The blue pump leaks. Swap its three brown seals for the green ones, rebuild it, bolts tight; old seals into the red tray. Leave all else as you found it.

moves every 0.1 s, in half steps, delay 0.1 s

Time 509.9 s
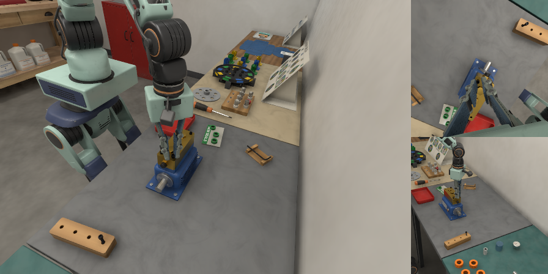C540 R484597349502600500407502464015e433472396

R532500478500466502500
R510500471498492498500
R483500483498532498500
R467500508500504498500
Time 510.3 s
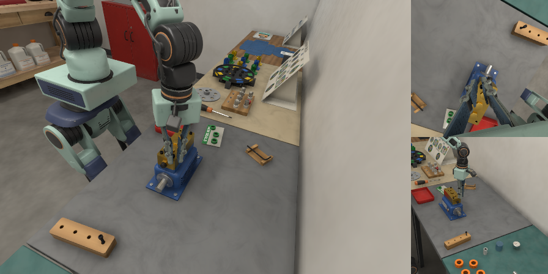C540 R487597345499600500404499472013e436474393

R470500522500466498500
R492500523500494500500
R513500513500532502500
R530500494500504502500
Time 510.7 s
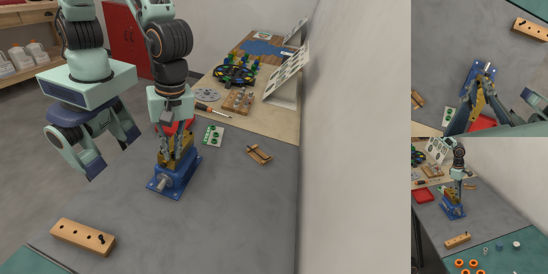C540 R485597349501600499404501472013e433472396

R532500478500466502500
R510500473500492498500
R485500487500530498500
R467500510500504498500
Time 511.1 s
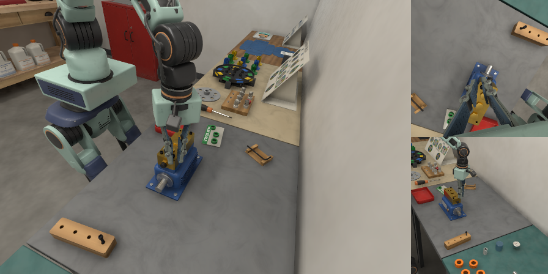C540 R488597345499600500404499472013e436474393

R472500524500464498500
R492500523500492502500
R513500511502534504500
R530500494502506502500
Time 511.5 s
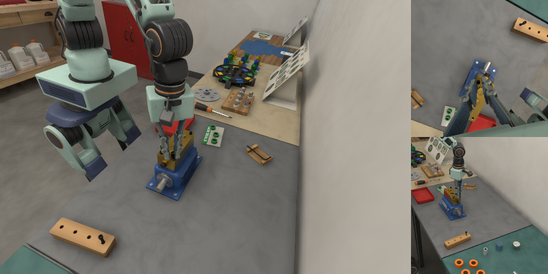C540 R485597349501600499404501471013e433472396

R528500478500464500500
R508500473498490498500
R485500485500532498500
R470500504500506500500e487490513
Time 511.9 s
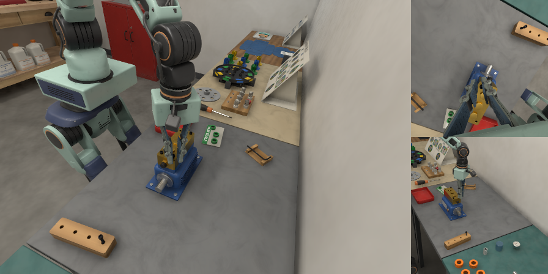C540 R487597346499600500405499469014e436474393

R473500514500464500500e483488511
R487500519500476502500
R501500508500510502492
R506500502500516502500
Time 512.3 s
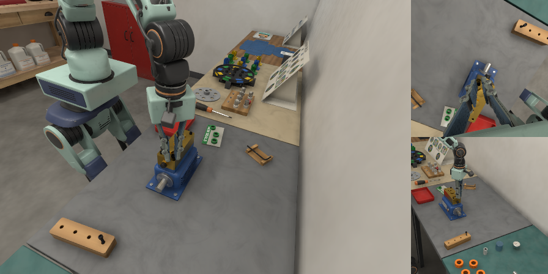C540 R485597348501600499406501467014e433472395

hold
hold
hold
hold
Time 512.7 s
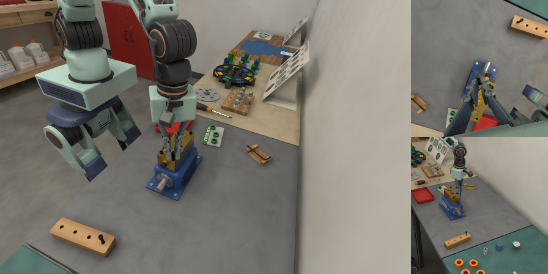C540 R486597348500600500403500474009e435473396

R500496498500466500500
R500494498500438500500
R500494498500454500500
R500496502
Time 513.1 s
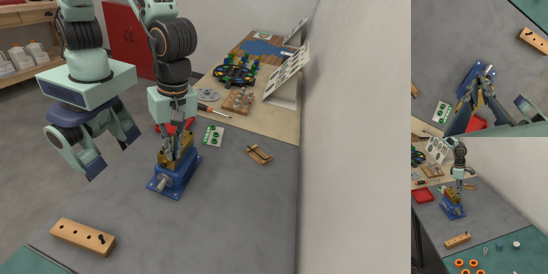C540 R486596348500600500414500449009e433472394

R500496502
R500492500
R500480500
R500464500
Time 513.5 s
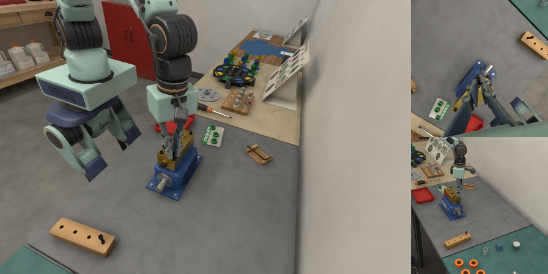C540 R486594348500600500416500446009e432472395

R500450500
R498442498
R489452491500506500500
R478470480500514500500
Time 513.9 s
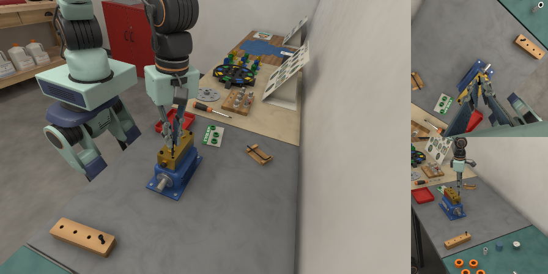C540 R485583348500600499415500447009e429469398

R461490459502524500500
R444506444502532500500
R433522435500538500500
R431534433500540500500
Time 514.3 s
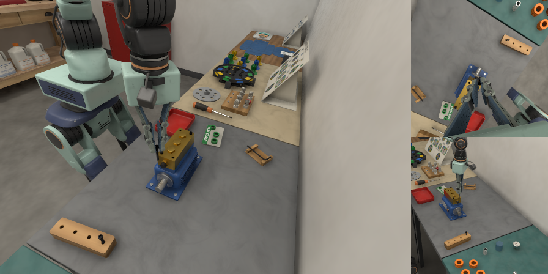C540 R475582338500600500406500465009e426469397

R429542431500540500500
R429546429500540502500
R431546433498540500500
R431548433498542500500
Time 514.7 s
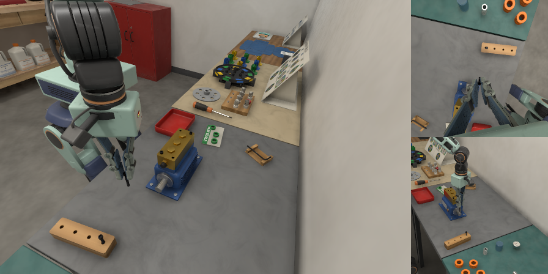C540 R460591323500600501400500495009e425472389

R433546435498540500500
R440544440500534500500e503530458
R453544453500526500500e505530462
R465546466498520500500e504528466
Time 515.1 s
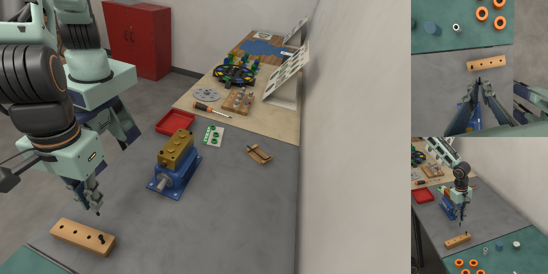C540 R445601309500600501403500523009e424479378

R483540481498512502500e502520476
R493532492e505516484
R500520500
hold
